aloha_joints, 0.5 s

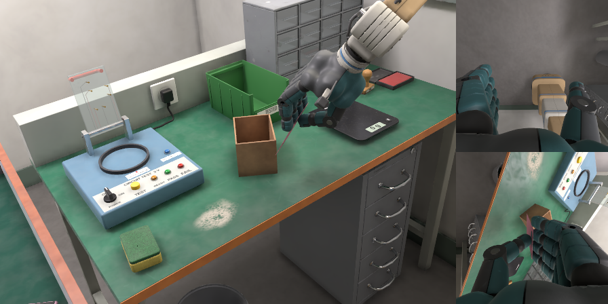R joints -21 64 114 22 -84 83, 314 -656 202, 14 -59 -80, 43 -69 59, 0, tips 0 -14 179, 43 9 183, 14 9 183, -14 9 183, -43 9 183. L joints 54 16 63 18 -116 99, 653 241 309, 0 0 -100, 0 -100 0, 156, tips 0 97 180, 43 -93 183, 14 -93 183, -14 -93 183, -43 -93 183. Torso joints 636. Camera 913 -7 678, -44 -72 -54, -82 57 -9
[0.949, 0.274, 1.103, 0.316, -2.021, 1.734, 1.00, 0.000, 0.097, 0.180, 0.043, -0.093, 0.183, 0.014, -0.093, 0.183, -0.014, -0.093, 0.183, -0.043, -0.093, 0.183, -0.368, 1.120, 1.997, 0.382, -1.467, 1.441, 0.00, 0.000, -0.014, 0.179, 0.043, 0.009, 0.183, 0.014, 0.009, 0.183, -0.014, 0.009, 0.183, -0.043, 0.009, 0.183, 0.636]

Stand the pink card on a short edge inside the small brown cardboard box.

[0.949, 0.275, 1.105, 0.317, -2.021, 1.734, 1.00, 0.000, 0.097, 0.180, 0.043, -0.093, 0.183, 0.014, -0.093, 0.183, -0.014, -0.093, 0.183, -0.043, -0.093, 0.183, -0.467, 1.503, 1.861, 0.890, -1.151, 1.274, 0.00, 0.000, -0.006, 0.176, 0.043, 0.006, 0.182, 0.014, 0.005, 0.181, -0.014, 0.005, 0.181, -0.043, 0.005, 0.181, 0.636]
